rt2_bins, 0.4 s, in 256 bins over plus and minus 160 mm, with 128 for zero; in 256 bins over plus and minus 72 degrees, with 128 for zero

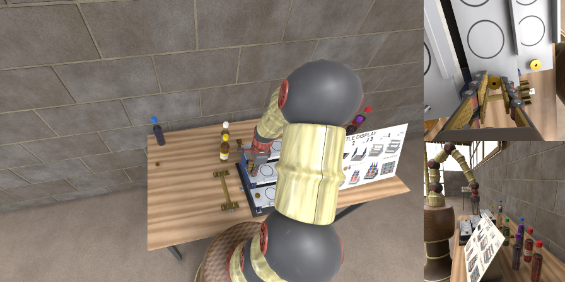R 353 -257 912, 0 0 -100, -89 45 0, 22. Base. Camera 42 151 1714, 55 -32 -77, -50 -87 0

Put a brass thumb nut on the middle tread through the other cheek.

0 129 128 128 128 127 37 232 128 128 128
